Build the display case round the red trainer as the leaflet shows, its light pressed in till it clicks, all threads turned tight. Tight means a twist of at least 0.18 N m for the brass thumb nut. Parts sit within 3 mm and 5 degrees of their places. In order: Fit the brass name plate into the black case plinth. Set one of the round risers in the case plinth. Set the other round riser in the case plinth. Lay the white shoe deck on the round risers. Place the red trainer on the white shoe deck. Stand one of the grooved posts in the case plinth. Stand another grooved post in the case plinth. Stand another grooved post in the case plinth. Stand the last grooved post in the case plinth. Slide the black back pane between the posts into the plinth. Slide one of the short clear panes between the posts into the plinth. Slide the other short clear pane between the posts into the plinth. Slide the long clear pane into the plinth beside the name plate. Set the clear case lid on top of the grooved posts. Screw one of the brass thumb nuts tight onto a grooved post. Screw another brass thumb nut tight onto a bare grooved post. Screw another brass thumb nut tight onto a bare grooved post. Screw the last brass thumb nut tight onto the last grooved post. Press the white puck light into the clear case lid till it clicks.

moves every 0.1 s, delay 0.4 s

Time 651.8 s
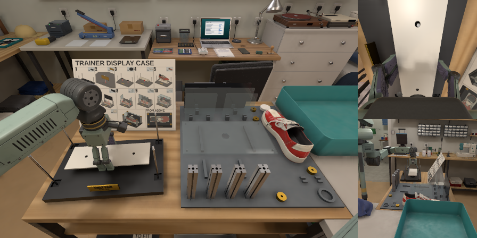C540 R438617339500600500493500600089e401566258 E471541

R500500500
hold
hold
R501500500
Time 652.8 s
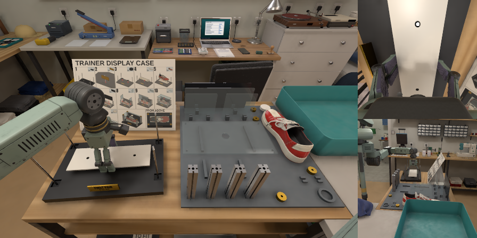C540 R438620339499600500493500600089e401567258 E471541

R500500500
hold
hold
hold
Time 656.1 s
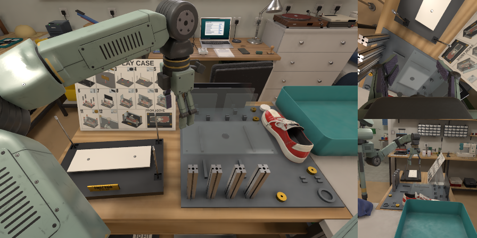C540 R499579349499600499444500583090e428537298 E471541

R555500509500487500500e546501526
R555500509501487500500e547506525
R555501509501487499500e548503520
R554501509501487499500e549499514
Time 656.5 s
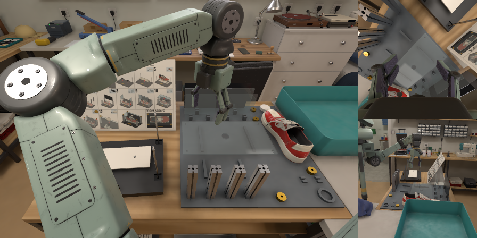C540 R525579354499600499427500569090e449537315 E471541

R554500509501486500500
R555500509500486500500
R556500509500487499500
R555501509501487499500
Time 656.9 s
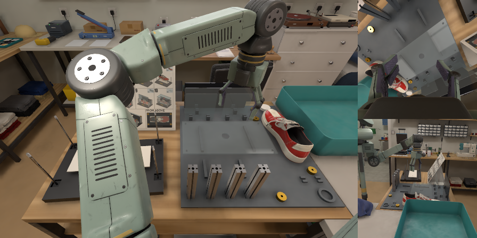C540 R549579358499600499415500553090e471538324 E471541

R555501509501487500500
R555501510501486500500
R554503510501487499500
R553507511501487499500
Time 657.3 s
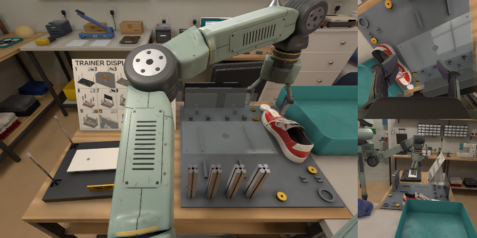C540 R569579361499600499407500538090e489538326 E471541

R544515511501490500500
R532524510502493500500
R519526509
R508519507501499499500
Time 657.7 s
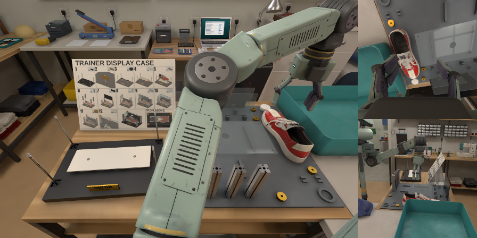C540 R592579365499600499402500519090e516541324 E471541

R502511504
R500504502
hold
hold
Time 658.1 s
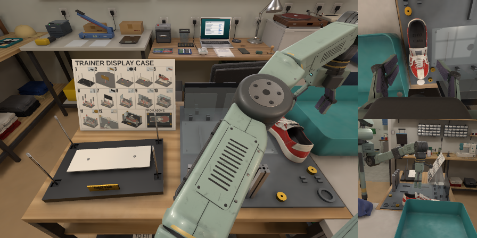C540 R607587368499600499400499508090e536549317 E471541

hold
hold
hold
R500499501
hold
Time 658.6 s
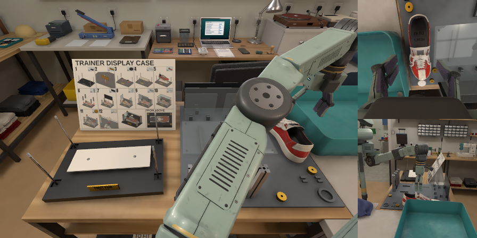C540 R608590369500600500400500507090e536550318 E471541

hold
hold
hold
hold
hold
